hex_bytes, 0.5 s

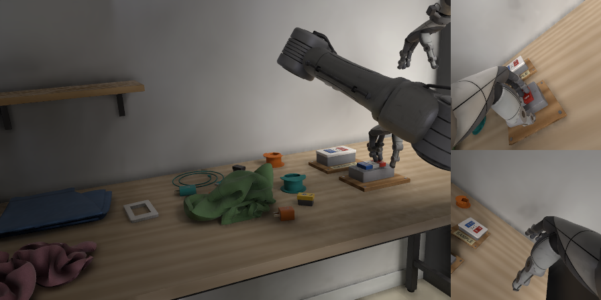R 630 84 1247, 0 100 0, -36 0 93, 104, tips 9 -10 133, 25 112 135, 7 113 135, -11 113 131. L 472 356 1091, -1 100 4, 32 4 -94, 48, tips 13 -18 134, 25 -83 135, 6 -82 134, -11 -44 71. Base. Camera 427, -2 25 97, 100 7 0

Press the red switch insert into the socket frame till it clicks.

7FC81380B8008008000008008008008008008008008008008008008007F77E76CB8008008004947E88937FA81472E7FF80671E803800800800800800800
